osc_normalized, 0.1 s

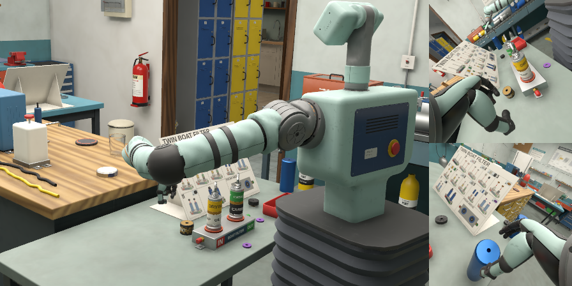R 555 -353 159, -16 31 -94, 88 48 1, 72, tips 13 -3 104, 18 81 105, 3 82 105. L 379 338 148, -16 -10 -98, -50 87 -1, 21, tips 14 -16 90, 14 -63 92, 5 -36 62. Base. Camera -837 1137 722, 76 -60 -26, -61 -79 4

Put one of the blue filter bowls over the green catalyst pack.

[0.000, 0.000, 0.000, 0.000, 0.000, 0.000, -0.79, 0.000, 0.000, 0.000, 0.000, 0.000, 0.000, 0.000, 0.000, 0.000, 0.000, 0.000, 0.000, 0.000, 0.000, 0.000, 0.48, 0.000, 0.000, 0.000, 0.000, 0.000, 0.000, 0.000, 0.000, 0.000, 0.000, 0.000, 0.000]
